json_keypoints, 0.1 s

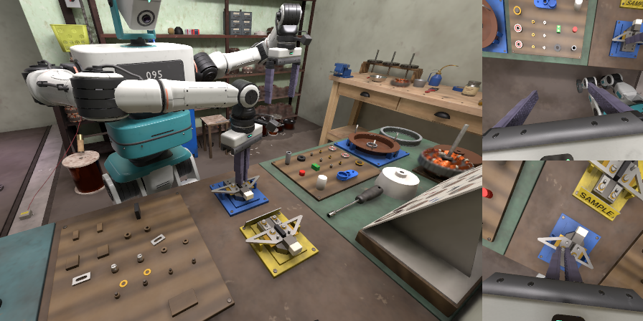R 430 100 43, 0 0 -100, 15 -99 0, 10. L 315 401 219, 0 0 -100, 0 -100 0, 128. Base. Camera 832 -282 444, -62 59 -52, 68 74 2
{"right": {"points": [430.0, 100.8, 162.5, 427.8, 115.1, 42.5, 432.3, 85.8, 42.6]}, "left": {"points": [315.4, 400.6, 338.8, 315.4, 326.6, 218.8, 315.3, 474.6, 218.8]}, "base": [0.0, 0.0, 0.000]}

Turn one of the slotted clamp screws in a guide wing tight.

{"right": {"points": [430.0, 104.7, 162.5, 434.3, 117.1, 42.5, 425.5, 91.6, 42.6]}, "left": {"points": [315.5, 400.7, 338.7, 315.5, 326.7, 218.7, 315.4, 474.7, 218.7]}, "base": [-0.1, 0.0, 0.000]}
